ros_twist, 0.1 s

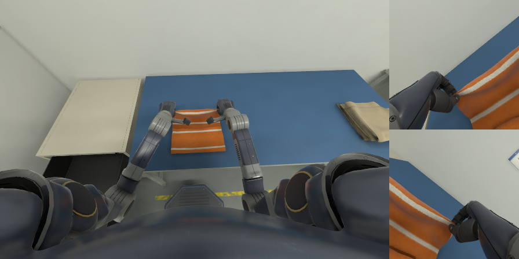R 547 -161 319, 37 2 -93, 93 5 37, 0, tips 18 46 121, 16 61 126, 4 55 125, -12 50 122, -27 52 109. L 546 90 320, 36 -2 -93, -93 6 -36, 0, tips 19 -46 121, 17 -61 126, 4 -53 124, -12 -50 122, -28 -52 110. Base. Head -3 60. Camera 100 -3 904, 49 -3 -87, -5 -100 0

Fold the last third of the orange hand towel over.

right_twist: {linear: {x: -0.100, y: -0.002, z: 0.019}, angular: {x: 0.02, y: -0.31, z: 0.08}}
right_gripper: {position: 0.000}
right_thumb: {thumb_x: 0.000, thumb_y: 0.000, thumb_z: 0.000}
right_index: {index_x: 0.000, index_y: 0.000, index_z: 0.000}
right_middle: {middle_x: 0.000, middle_y: 0.000, middle_z: 0.000}
right_ring: {ring_x: 0.000, ring_y: 0.000, ring_z: 0.000}
right_little: {little_x: 0.000, little_y: 0.000, little_z: 0.000}
left_twist: {linear: {x: -0.098, y: -0.003, z: 0.026}, angular: {x: -0.02, y: -0.35, z: -0.08}}
left_gripper: {position: 0.000}
left_thumb: {thumb_x: 0.000, thumb_y: 0.000, thumb_z: 0.000}
left_index: {index_x: 0.000, index_y: 0.000, index_z: 0.000}
left_middle: {middle_x: 0.000, middle_y: 0.000, middle_z: 0.000}
left_ring: {ring_x: 0.000, ring_y: 0.000, ring_z: 0.000}
left_little: {little_x: 0.000, little_y: 0.000, little_z: 0.000}
cmd_vel: {linear: {x: 0.000, y: 0.000}, angular: {z: 0.00}}
head: {pan: 0.00, tilt: 0.00}
